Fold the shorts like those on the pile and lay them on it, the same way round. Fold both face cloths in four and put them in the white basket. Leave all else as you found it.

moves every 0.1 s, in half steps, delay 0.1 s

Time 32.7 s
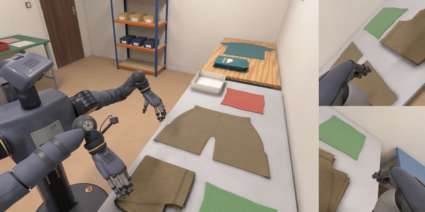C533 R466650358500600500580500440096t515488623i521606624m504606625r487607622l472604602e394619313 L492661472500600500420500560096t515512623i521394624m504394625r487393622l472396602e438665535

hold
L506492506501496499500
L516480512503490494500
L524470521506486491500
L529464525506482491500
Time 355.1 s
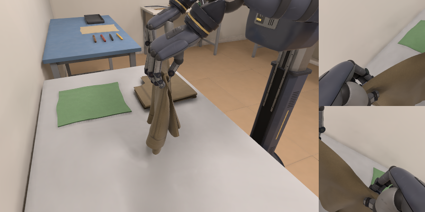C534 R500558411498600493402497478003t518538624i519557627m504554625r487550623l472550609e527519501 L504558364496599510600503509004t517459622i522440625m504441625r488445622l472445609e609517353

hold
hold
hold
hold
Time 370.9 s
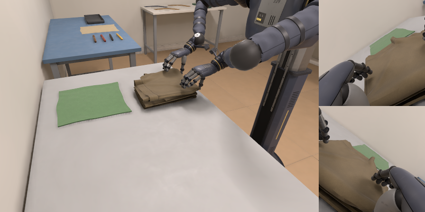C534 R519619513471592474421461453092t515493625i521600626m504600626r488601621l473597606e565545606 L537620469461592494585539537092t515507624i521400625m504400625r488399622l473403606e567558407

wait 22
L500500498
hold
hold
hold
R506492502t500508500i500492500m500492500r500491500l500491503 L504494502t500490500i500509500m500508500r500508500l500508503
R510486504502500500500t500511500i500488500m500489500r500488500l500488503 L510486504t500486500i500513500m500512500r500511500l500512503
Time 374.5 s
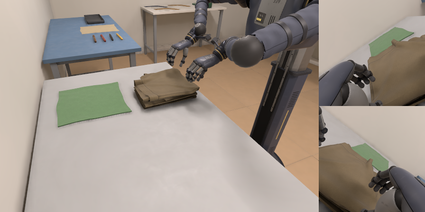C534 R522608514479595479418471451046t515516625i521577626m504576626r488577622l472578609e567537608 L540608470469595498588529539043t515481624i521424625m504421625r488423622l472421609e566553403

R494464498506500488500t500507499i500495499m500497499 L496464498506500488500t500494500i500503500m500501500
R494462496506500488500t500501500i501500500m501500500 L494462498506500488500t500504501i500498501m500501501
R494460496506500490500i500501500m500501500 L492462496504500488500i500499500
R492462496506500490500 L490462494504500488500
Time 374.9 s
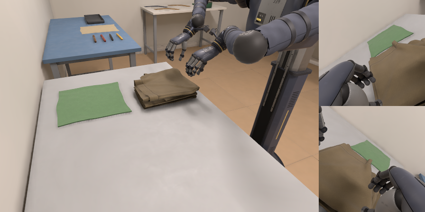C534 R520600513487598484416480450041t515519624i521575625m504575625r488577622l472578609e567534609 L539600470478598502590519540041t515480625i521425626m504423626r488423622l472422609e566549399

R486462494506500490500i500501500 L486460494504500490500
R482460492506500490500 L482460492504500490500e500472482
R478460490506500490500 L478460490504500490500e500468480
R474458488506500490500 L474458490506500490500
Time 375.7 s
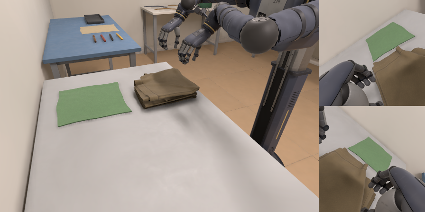C534 R511582509502600493414498449043t515518625i521576625m504576625r488577622l472578609e556536602 L529582465494599509591502540043t515482625i521424625m504424626r488423622l472422609e567538391

R478472490502500496500 L480474490502500494500
L492490498
hold
hold
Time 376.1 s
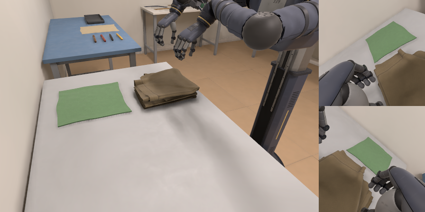C534 R508579508504600494414500449043t515518625i521576625m504576625r488577622l472578609e553536600 L526579464496599510591499540043t515482625i521424625m504424626r488423622l472422609e567536391

hold
hold
R500502498
hold
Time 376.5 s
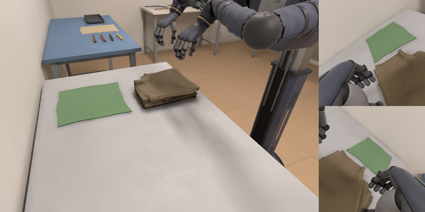C534 R508579508504600494414500449043t515518625i521576625m504576625r488577622l472578609e553536600 L526579464496599510591500540043t515482625i521424625m504424626r488423622l472422609e567536391

L502500500
R498500500
hold
hold
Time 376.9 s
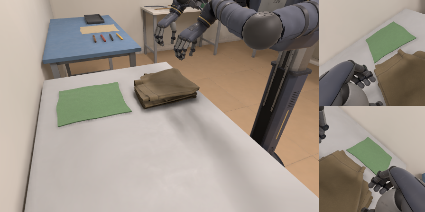C534 R508579508504600494414500449043t515518625i521576625m504576625r488577622l472578609e553536600 L527579464496599510591500540043t515482625i521424625m504424626r488423622l472422609e567536391

B503500500
B514500498
B528500496
B541500494
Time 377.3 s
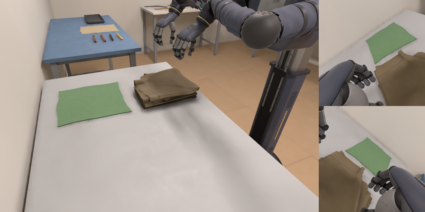C534 R504578507503600494414499449043t515518625i521576625m504576625r488577622l472578609e548536599 L522578463495599509592500540043t515482625i521424625m504424626r488423622l472422609e561536389

B551500492
B558499490
R500500500 B560499490
B557499492
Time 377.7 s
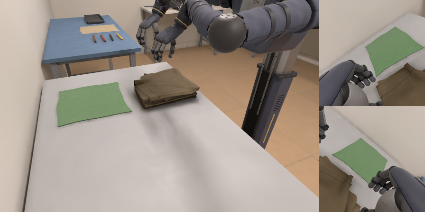C534 R480579502503600494412500452043t515518625i521576625m504576625r488577622l472578609e529536593 L497579458497599510593500537043t515482625i521424625m504424626r488423622l472422609e536536383

B551500493
B542500494
B529500495
B515500497
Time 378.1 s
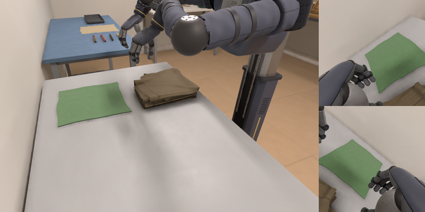C534 R462579499504600494412500453043t515518625i521576625m504576625r488577622l472578609e513536589 L479579455497599510593499536043t515482625i521424625m504424626r488423622l472422609e517536379

L508496502500500502500
hold
hold
hold
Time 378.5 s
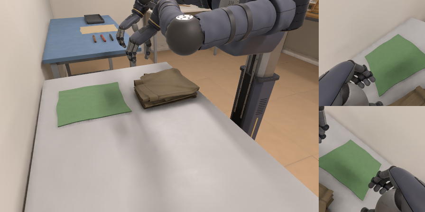C534 R463579499503600494412500453043t515518625i521576625m504576625r488577622l472578609e512536589 L479579455496599510593500535043t515482625i521424625m504424626r488423622l472422609e516536379

L496502500
hold
hold
hold
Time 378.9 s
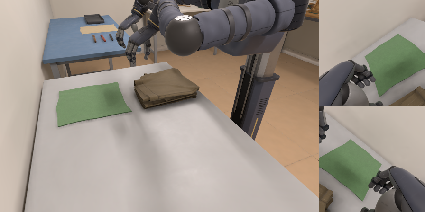C534 R462579499503600494412500453043t515518625i521576625m504576625r488577622l472578609e512536589 L479579455496599510593500536043t515482625i521424625m504424626r488423622l472422609e516536379

hold
R466518487500502500500t500498500i500502500m500501500r500501500l500502500 L468518486t500501499i500499500m500499499r500499500l500499500
R434536475500504500500t500490500i500510500m500510500r500510500l500510500 L438536471498500500500t500510499i500491500m500491499r500491500l500490500
R420544469500506500500t500488500i500512500m500512500r500512500 L425544463498498500500t500512500i500488500m500488500r500488500l501491500
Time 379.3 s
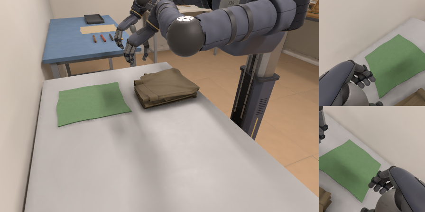C534 R456582497503600494411500455049t515515625i521579625m504579625r488579622l472582609e508539585 L473582452496600509593500536048t515484624i521422625m504421625r488421622l472418610e517538378

R420542469500506500500r500509500 L425542463498498500500l501494500e506510490
R424540471500506502500 L429542465e504510496
R424540471500506502500 L430538467498498502500t500502500l500499500e502512500
R424540471500506502500 L430540467l500497499e500514506
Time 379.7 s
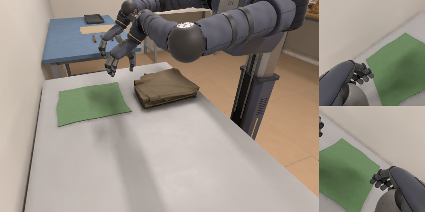C534 R439592490503600493409500459067t515506625i521588625m504588625r488588622l472588609e499546575 L457592445497600508593500537067t515494625i521412625m504412626r488412622l473412609e517541377

R422542471500506502500 L428542467498498500500
R420542469 L427542465
R426544471500504502500 L430542467498500502500
R444542479 L448542475
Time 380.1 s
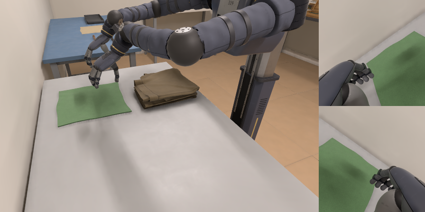C534 R422601484503600493408500462067t515506625i521588625m504588625r488588622l472588609e491551562 L441601437497600506593500537067t515494624i521412625m504412626r488411622l473409609e517544380

R464544485 L466544485
R474544490 L474544490e498516516
R476544490 L476544490
R474546488e490514470 L474546488
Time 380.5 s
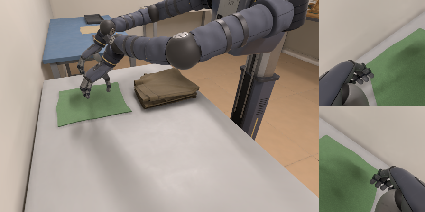C534 R415610481502600493408500462067t515506625i521588625m504588625r488588622l472588609e489555555 L434611434497600506593501537067t515494624i521412625m504412626r488411622l473409609e516548384

R474546488500502502500e490514470 L474546488
R474544488e492516468 L474546488
R476542490 L476542490
R486526494 L486526494
